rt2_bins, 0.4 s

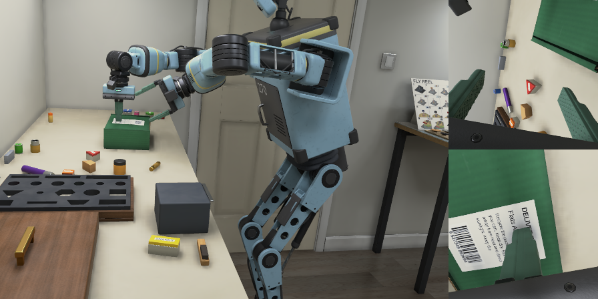R 644 -84 85, 0 0 -100, 100 -8 0, 0. L 556 72 164, 87 -6 -50, -50 4 -87, 88. Base. Camera 630 1442 434, -24 -93 -28, -97 23 9

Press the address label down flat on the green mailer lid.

0 109 129 136 128 128 128 255 128 128 128 128 128 128 51 128 128 128
